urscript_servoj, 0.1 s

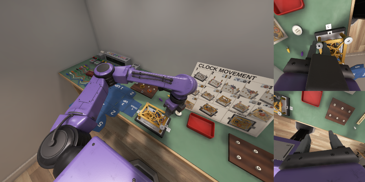R joints 151 58 70 108 74 143 -31, 370 -247 315, 0 0 -100, 46 -89 0, 62. L joints 99 26 91 105 -44 -114 2, 433 28 90, 0 0 -100, -91 41 0, 23. Torso joints 671. Base. Head 32 46. Camera 118 42 538, 58 37 -72, 53 -85 0
servoj([2.6375, 1.0075, 1.2165, 1.8932, 1.2977, 2.4957, -0.5443]) # right
rq_move(87) # right
servoj([1.7235, 0.4625, 1.5885, 1.8318, -0.7636, -1.9847, 0.0341]) # left
rq_move(192) # left
set_torso([0.671])
set_base([0.000, 0.000, 0.0000])
set_head([0.5608, 0.8105])

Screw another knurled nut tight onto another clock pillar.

servoj([2.6361, 1.0082, 1.2171, 1.8952, 1.2979, 2.4939, -0.5418]) # right
servoj([1.5902, 0.4543, 1.7193, 1.8351, -0.7797, -2.1323, -0.5443]) # left
rq_move(255) # left
set_torso([0.672])
set_base([0.000, 0.000, -0.0002])
